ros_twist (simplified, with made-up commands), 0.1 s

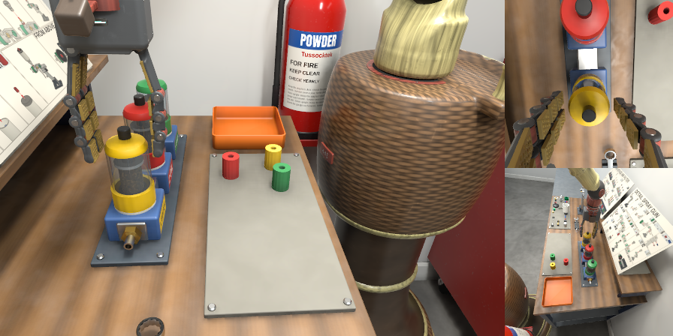R 614 218 1009, 0 0 -100, -98 20 0, 67. Camera 580 672 1242, -25 -81 -53, -96 27 3

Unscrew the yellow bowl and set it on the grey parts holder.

twist: {linear: {x: -0.002, y: 0.001, z: -0.053}, angular: {x: 0.00, y: 0.00, z: 0.00}}
gripper: {position: 0.067}
